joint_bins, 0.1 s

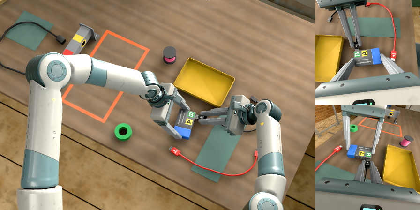R joints 79 0 -87 34 -48 75 -88, 711 140 21, -28 71 -64, 93 37 0, 19. L joints -62 145 34 101 132 -27 141, 650 193 23, 16 -41 -90, -93 -37 0, 99. Torso joints 654. Camera 84 -197 1734, 30 27 -92, 61 -79 -3

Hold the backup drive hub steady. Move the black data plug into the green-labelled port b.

128 127 128 128 128 128 129 0 128 128 128 128 128 128 128 171 128
